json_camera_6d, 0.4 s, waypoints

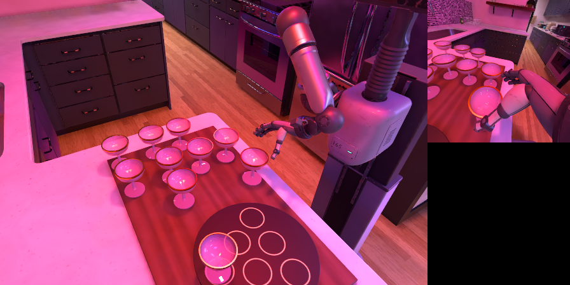R 150 7 865, -61 72 33, -31 -60 74, 81, tips 13 -18 99, 18 97 99, 4 97 101, -11 98 97. Base. Camera 1623, 0 -77 -63
{"arm": {"position": [0.150, 0.007, 0.865], "rotation": [-0.727, -0.354, -0.588, -0.306, -0.600, 0.739], "gripper": 0.081, "thumb": [0.013, -0.018, 0.099], "index": [0.018, 0.097, 0.099], "middle": [0.004, 0.097, 0.101], "ring": [-0.011, 0.098, 0.097]}, "base": [0.000, 0.000, 0.000]}

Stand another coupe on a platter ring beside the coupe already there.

{"arm": {"position": [0.126, 0.048, 0.896], "rotation": [-0.732, -0.353, -0.582, -0.298, -0.603, 0.740], "gripper": 0.081, "thumb": [0.013, -0.018, 0.099], "index": [0.018, 0.097, 0.099], "middle": [0.004, 0.097, 0.100], "ring": [-0.010, 0.098, 0.097]}, "base": [0.000, 0.000, 0.000]}
